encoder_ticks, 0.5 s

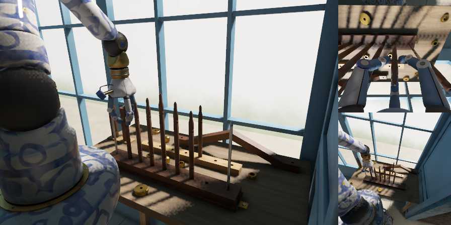R joints -62 27 -51 126 33 40 -72, 411 113 188, 3 1 -100, 49 87 2, 21, tips 0 -19 146, 16 9 146, -16 9 146. Torso joints 571. Base. Camera -124 -413 473, 79 51 -34, 53 -85 -4
1347,2351,1469,3478,2423,2498,1224,21,0,-19,146,16,9,146,-16,9,146,571,0,0,2048

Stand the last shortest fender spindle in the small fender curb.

1313,2319,1433,3470,2377,2529,1262,28,0,-22,147,19,11,146,-19,12,147,572,0,0,2048
